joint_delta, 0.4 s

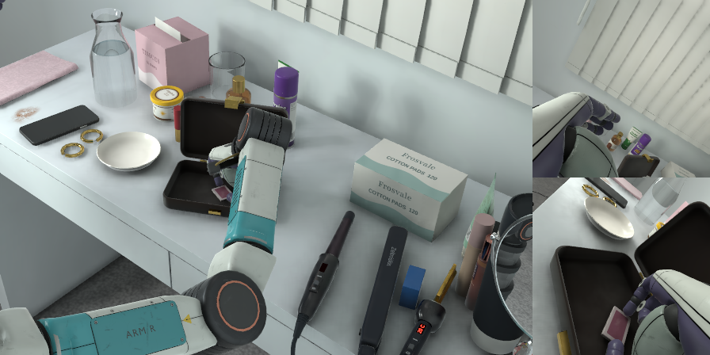R joints 79 19 -47 66 74 -78 -34, 695 -36 4, 0 0 -100, 37 93 0, 13, tips 17 24 105, 17 72 105, 7 33 76, -8 29 68, -17 30 61. L joints 61 51 20 137 78 -94 100, 450 239 368, 43 -85 -31, -90 -44 -3, 93, tips 15 10 122, 21 -103 119, 4 -105 123, -13 -106 119, -28 -101 98. Torso joints 190. Camera -52 -698 816, 63 48 -61, 63 -78 3

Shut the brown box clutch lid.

R503510507508524512509508t499494502i499506500m500502507r499501507l500500502 L501500499500500500501500
